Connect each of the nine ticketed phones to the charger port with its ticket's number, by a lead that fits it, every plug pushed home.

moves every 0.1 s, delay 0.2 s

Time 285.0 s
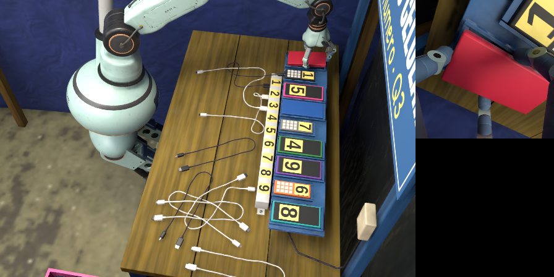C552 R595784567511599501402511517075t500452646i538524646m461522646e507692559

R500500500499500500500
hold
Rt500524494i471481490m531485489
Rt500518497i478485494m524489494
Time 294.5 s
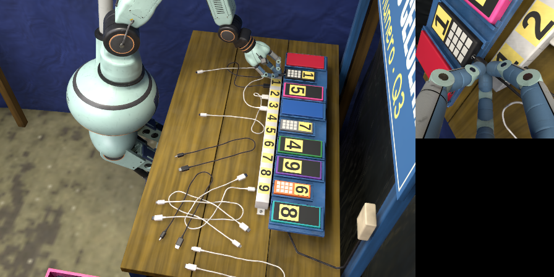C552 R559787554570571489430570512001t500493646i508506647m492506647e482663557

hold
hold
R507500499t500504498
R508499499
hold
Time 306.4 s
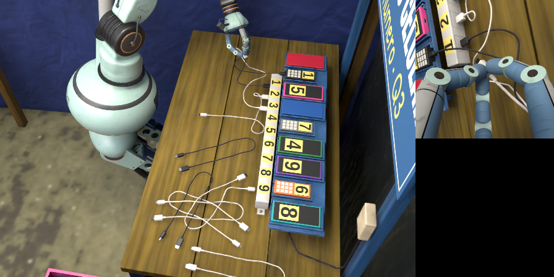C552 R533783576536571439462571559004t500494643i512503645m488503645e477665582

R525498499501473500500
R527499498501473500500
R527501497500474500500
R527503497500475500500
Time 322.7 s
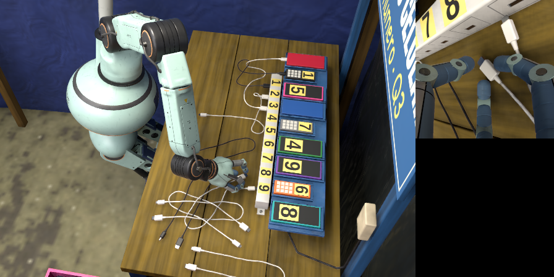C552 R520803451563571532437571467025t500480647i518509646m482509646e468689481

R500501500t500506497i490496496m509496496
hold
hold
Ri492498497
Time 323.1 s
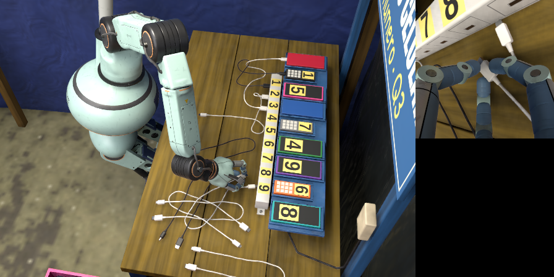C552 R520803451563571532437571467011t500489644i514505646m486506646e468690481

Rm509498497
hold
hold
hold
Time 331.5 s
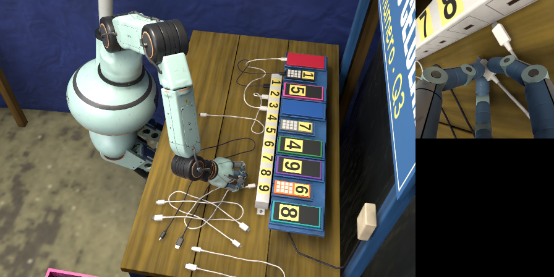C552 R520803451563571532437571468009t500491644i514504646m486505646e468689481

R498492501500513498500i481493489m519493489
R498491502501518498500
R499491503501522498500i481495490m519495490
R500493504501524499500
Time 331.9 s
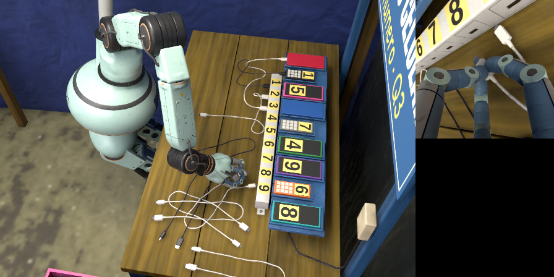C552 R520799451570569521434573480005t500496641i514501645m487502645e466684484

R501496504501525501500
R504500503500522502500
R507504502500518502500i481496490
R509506500500513501500
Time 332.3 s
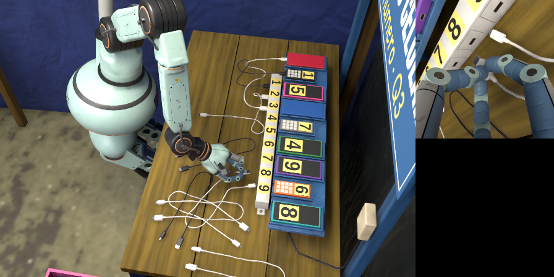C552 R521798452572569493431572506005t500496641i514501645m487502645e468677492

R509506499499508501500
R506503499
hold
hold
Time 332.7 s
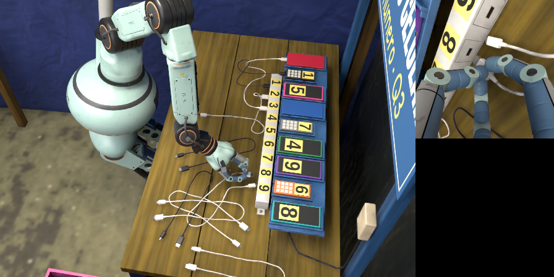C552 R524800452570570486432572513005t500496641i514501645m487502645e472677495

R504501501501500500500
R508502501
R508502501501499501500
R506501501
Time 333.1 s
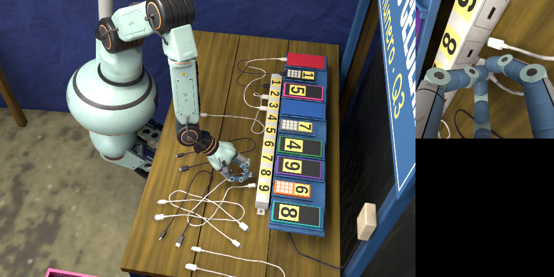C552 R526800452570570486432572514005t500496641i514501645m487502645e473677495

hold
hold
hold
R501501499499500500500
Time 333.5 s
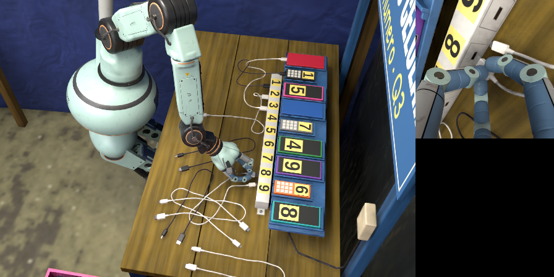C552 R527800452570570487431571514005t500496641i514501645m487502645e473678495

R502501499498500499500
R502500499498500499500
R503500499
R504500500
R503500500
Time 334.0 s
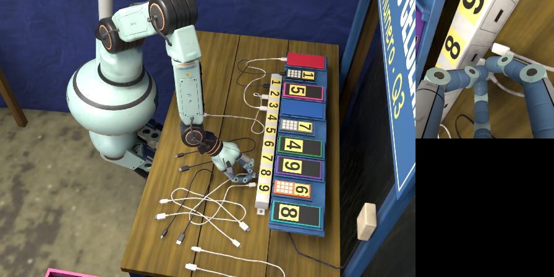C552 R528800451570570486431572512005t500496641i514501645m487502645e474678495

R503500500
Ri480496490
hold
hold
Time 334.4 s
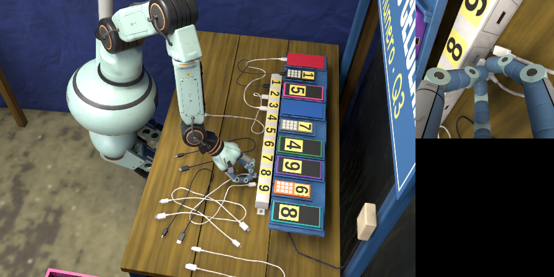C552 R528800451570570486431572512004t500496641i514502645m487502645e474678495

R503501499t500504498i478494488m521493488
R504501499t500506496i476493486m523492486
R505501499
R506501499
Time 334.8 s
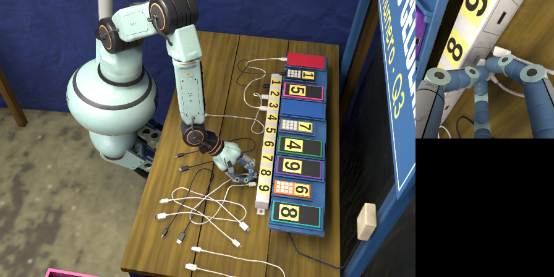C552 R529800451570570486431572512004t500497641i513502645m487502645e474678495

R507501499t500505497i476493485
R508500499i476492485
R510501499t500504498m523491485
R510501499
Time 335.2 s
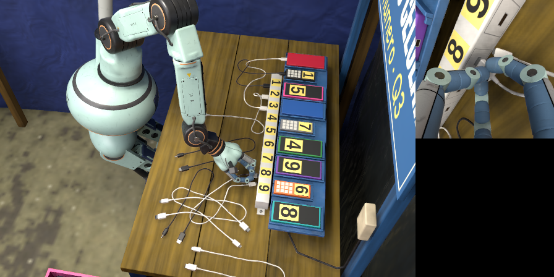C552 R529800451570570486431572512003t500498640i513502645m487502645e475678496

R509502499
Rt500504497i477492486m523492486
hold
hold
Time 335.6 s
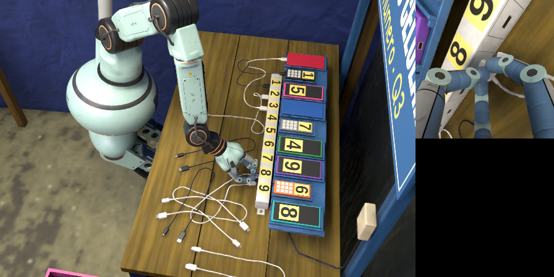C552 R531800451570570486431572512003t500498640i513502645m487502645e475678496

R503501500t500503499i485495493m515495493
R499499501t500501500i497499499m503499499
Rt500498500i501501500m499501500
R500500501t500499500i500501500
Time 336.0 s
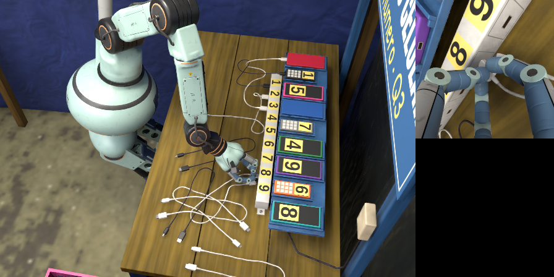C552 R530800451570570486431572512003t500498640i514502645m487502645e475678496

R498498501t500497500i501501499m498501499
R496495501t500499500i499500499m500500499
R492491500t500489503i504505500m495505501
R489488498500499500500t500486505i504507501m495506502
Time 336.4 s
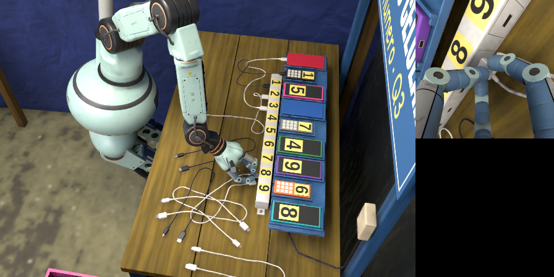C552 R529799451570570486431572512008t500496640i516503645m485503644e474677496

R487487495500494501500t500486505m496506502
R485488492501489501500t500491504i501504501m498504501
R486491489501486502500t500495502
R487494488501484504500t500497501m499502500
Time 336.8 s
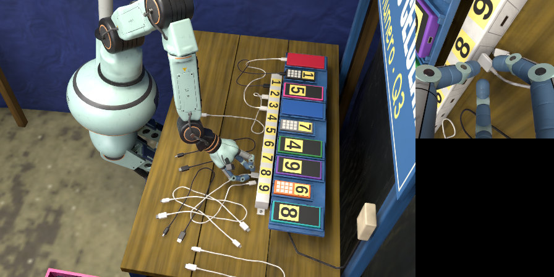C552 R524794450571570492430571506025t500481645i520510646m481509646e469674496

R489498487500485505500i500501500
R491502486500487506500t500499500
R497507490500491504500
R502510495500494502500
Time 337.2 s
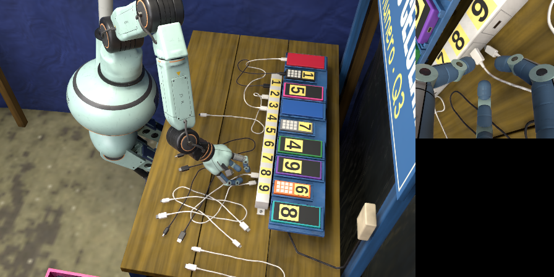C552 R518793445565575507425566490029t500478646i520511647m480511646e465676490

R503507499500497501500
hold
hold
R505504501500500500500t500504500i496498500m504498500
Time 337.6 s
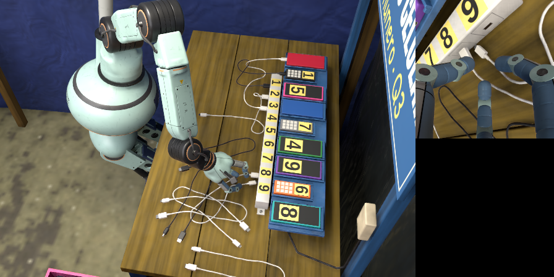C552 R519795443563577511425564487029t500478646i520511646m480511646e466679488

R509509502500499500500
R510512502500498500500t500504500i496498500
R509512502t500503500i497498500m504498500
R508511502t500504498i494496497m506497497
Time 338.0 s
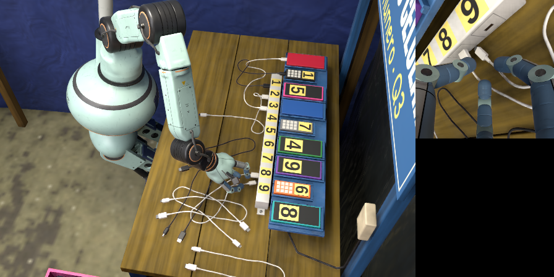C552 R521798444563577512425564486022t500481646i517510647m483510646e468682487

R507509501500500500500t500502500i498499500m502499500
R505508501t500505498i492495496m507496496
R503506501t500499502i501501502m499500502
R502503501t500504498i494497497m505496497
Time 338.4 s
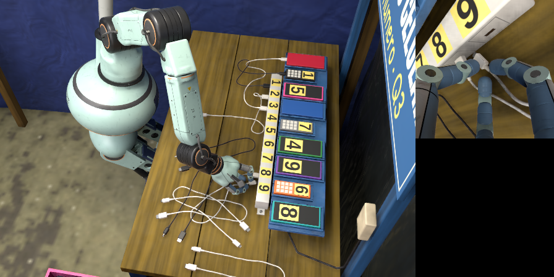C552 R525802445563577512425564485014t500485645i513507645m487508645e470685486

R501501500t500497501i503502502m496502502
Rt500498501i503502501m497502502
Rm495503503
Rt500503501i498499501m501500502
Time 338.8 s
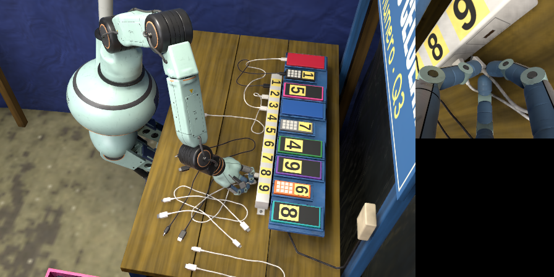C552 R525804445563577512425564485010t500486645i510506645m489506645e471685486

Rt500505500i498499501m503499501
Rt500505500i497498501
Rt500505500i496498500m504498500
Rt500505500i496498500m505498500
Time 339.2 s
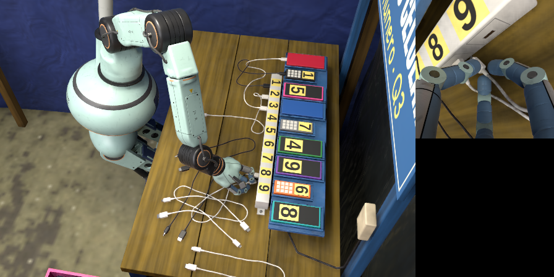C552 R525803445563577512425564485008t500488647i510506646m489506647e471685486

Rt500501500i495498500m501500500
Rt500505498i494497497m506497497
Rt500509495i488494493m512494493
Rt500513493i485491490m516491490
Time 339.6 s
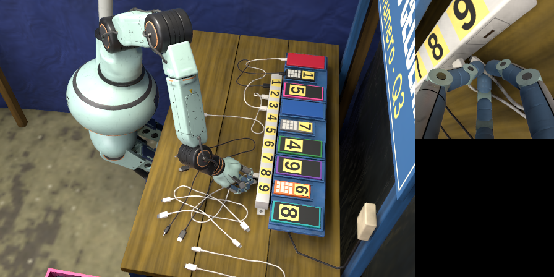C552 R525803445563577512425564485004t500490647i508504648m490505647e470685486

R500501500
hold
hold
R500502500t500505498i490496495m510495495
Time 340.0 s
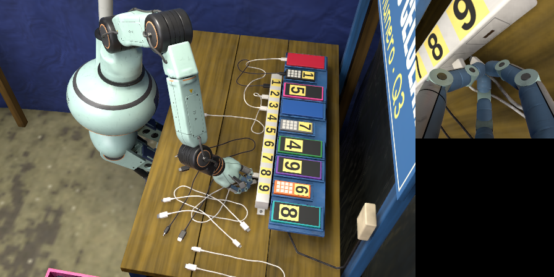C552 R525803445563576512425564485000t500494645i507503647m491504647e470685486

Rt500503499i492497496m508496496
hold
R498501498500501500500
R496499495500503499500
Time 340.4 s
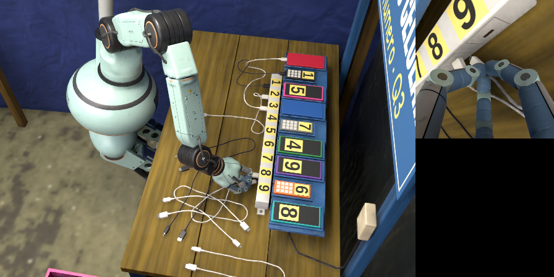C552 R525803445563576512425565485000t500494645i508503647m491504647e470685486

R493499493501504497500
R491499492501505497500t500504498m509497495
R491500492500505497500t500505498i490496495m510496495
R492501493500505497500t500505497i489496494m512495494
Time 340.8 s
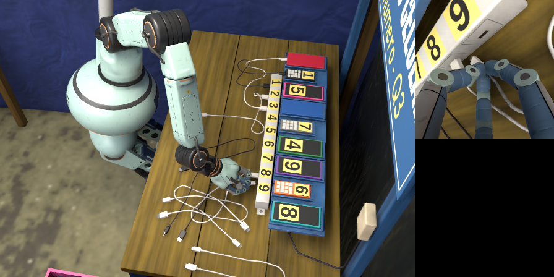C552 R522803442566574509427567490000t500494645i508503647m491503647e468685484

R492502493500504497500t500506497i488495493m513495493
R493502494500503497500t500507496i487494492m514494492
Rt500508496i486494491m515494491
Ri485493491m516493491
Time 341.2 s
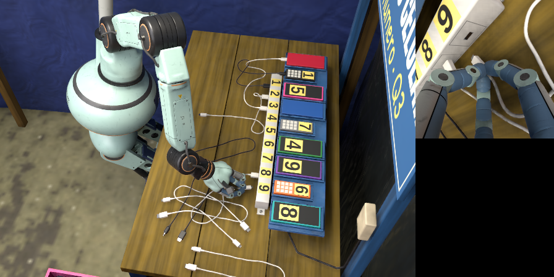C552 R519803439570571505429571494000t500495645i507503647m491503647e466686482

hold
hold
Rt500506496i488495492m513494492
R500499500t500497499i497500496m504500496
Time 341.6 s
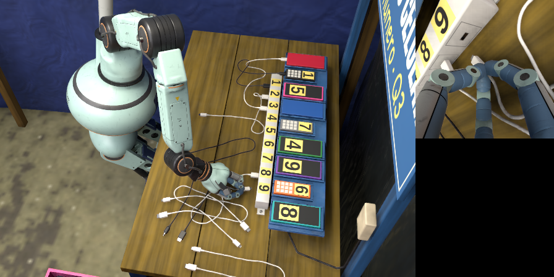C552 R519803439571571505430571494000t500495645i507502647m491503647e466686482

R500498500t500486501i508507499m493506499
R500498500t500483502i512509500m489508500
R500496500t500485502i513509501m488509501
R500494500t500493501i508505501m492506501
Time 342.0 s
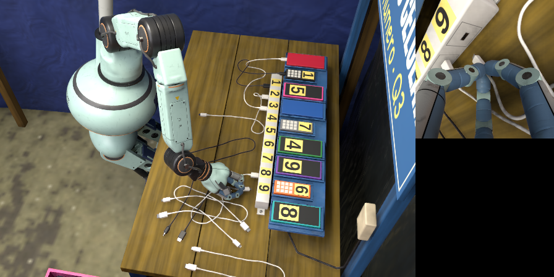C552 R519803439571571505430571494014t500484646i513507645m487507646e466686482

R500493500t500498500i503502501m495504501
R500494500
R500496500m500499500
Rm501499500
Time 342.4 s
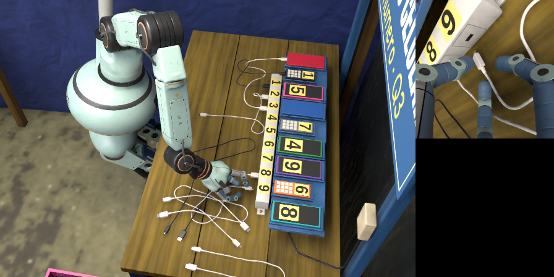C552 R519800439571571505430571494031t500477647i520512647m479513647e465684483

Rm502499500
hold
hold
hold
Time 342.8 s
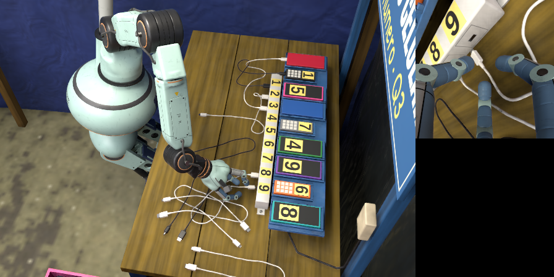C552 R519800439571571505430571494030t500477647i520512647m480512647e465684484

R505500502500501500500t500501500i499499500m501499500
R510501504500502500500t500504499i495497498m505497498
R511502505500502500500t500503500i497498500m503498500
R510503504500502499500t500503499i496498498m504497498
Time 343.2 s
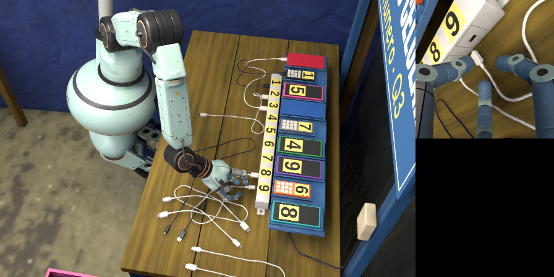C552 R521800440571571504430571495027t500478646i519511647m481511647e466684484

R509502504500502499500t500499500i501501500m499500500
R508502504t500503499i496498499m503498499
R507503503500501500500t500499501i502501501m498501501
R505505501t500502499i497498499m503499499
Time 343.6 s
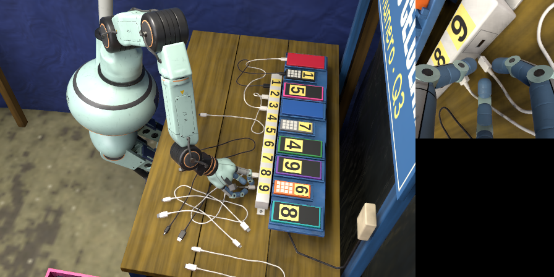C552 R525801441571570502430571497022t500480646i517510646m484509645e469684486

R503504500t500505498i493496497m507496497
R502503500t500500501i501500501m499501501
hold
Ri505503502m495503502
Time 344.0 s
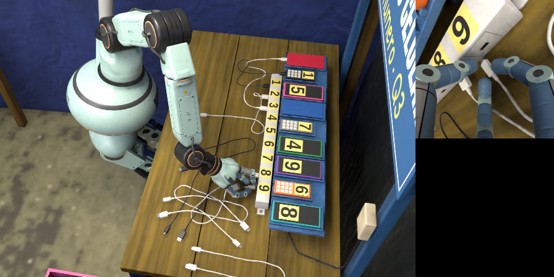C552 R527802442571570502430571498014t500484645i513507645m487507645e470685485

Ri502502501m497502502
Ri501501500m497502501
Rt500506500i496498500m503499501
Rm505498500
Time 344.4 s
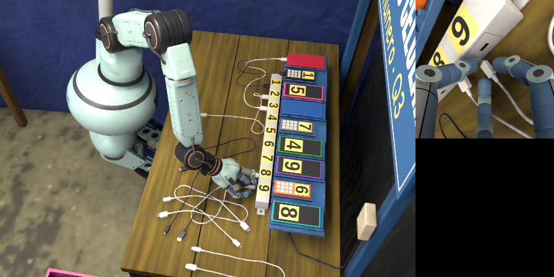C552 R527803442571570502430571498022t500481647i517510647m483509647e470685485

R500501500t500506500i496497500m505497500
Rt500505500i495497500m506497500
Ri498499500m501499500
R500500500t500504498i495497498m506497497
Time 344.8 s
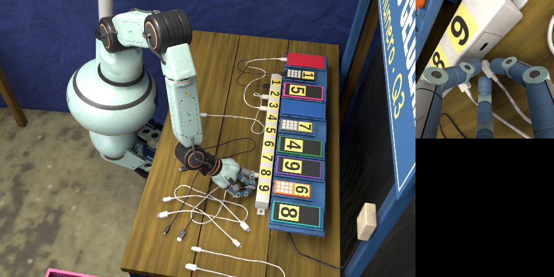C552 R527803442571570502430571498011t500489647i513507647m487507648e470686485

Rt500506496i491495495m510495494
Rt500499500i495497499m505498499
R500501500t500498501i494498499m505499499
Rt500497502i493499499m505500500
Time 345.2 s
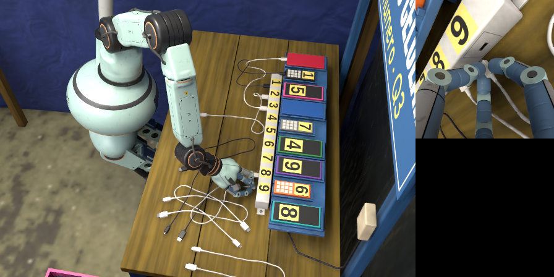C552 R527803442571570502430571498006t500493645i513505647m488505646e470686485

Ri492498499m506499499
Ri492498498m507499499
Ri491498497m508499498
Rm509499497
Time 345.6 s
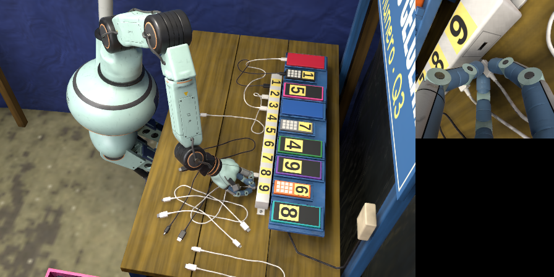C552 R526803442571570502430571498008t500490647i512506649m488505649e470686485

Ri490497495
Rm510500496
Ri489497494m511500495
R501500500
R499495499500501500500i488497494m512500495
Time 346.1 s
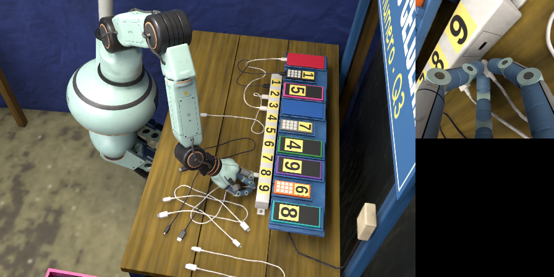C552 R527803442571570502430571498008t500490647i512506648m488505648e470686485

R496489497500502499500i487497494m512500494
R492482493500504498500m513500494
R489476486501507497500i486497493
R489475474502509496500m514500494
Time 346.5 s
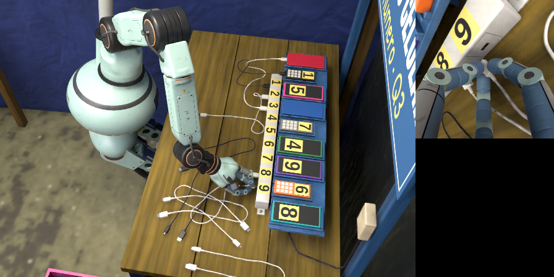C552 R524797439573569499431573501007t500490647i512505648m488505647e468682486

R491476464503511495500i485497493
R497481458504511494500i485497492m515500493
R504487457503509493500i484497492m516500493
R511493462501506494500
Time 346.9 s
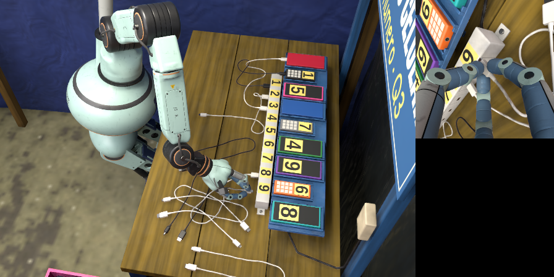C552 R521787423577563490439578515007t500490647i511505648m488505647e463681485

R516497471500503495500i483496492m517500493
R518500482499500496500
R516501490i482496491m518500492
R510501496499500499500
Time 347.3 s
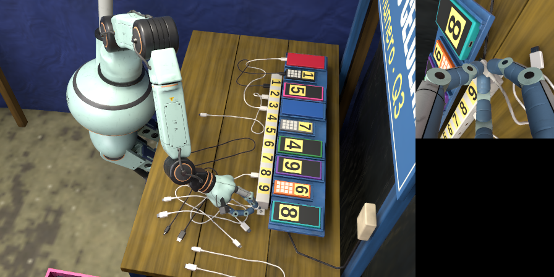C552 R528786412581558488444581517007t500490647i511505648m488505647e463688479

R503500499499500499500i481496490m519499491
hold
Ri480496490m520499491
hold
